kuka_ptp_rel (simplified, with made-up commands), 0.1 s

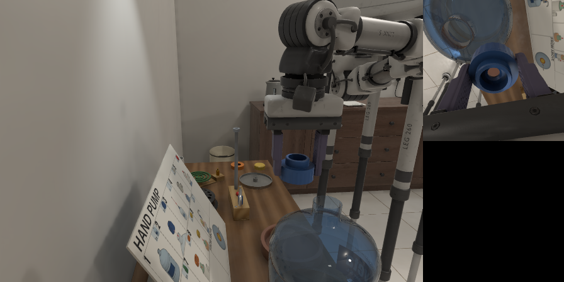R joints -65 108 92 69 72 95 -63, 775 295 314, -1 -1 -100, 85 -53 -1, 55. Torso joints 667. Base. Camera 1105 607 504, -45 -84 -31, -88 48 -2

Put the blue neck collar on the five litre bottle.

PTP_REL {A1 -0.15, A2 0.03, A3 -0.03, A4 0.07, A5 0.06, A6 -0.18, A7 -0.21}
GRIP(45.1)
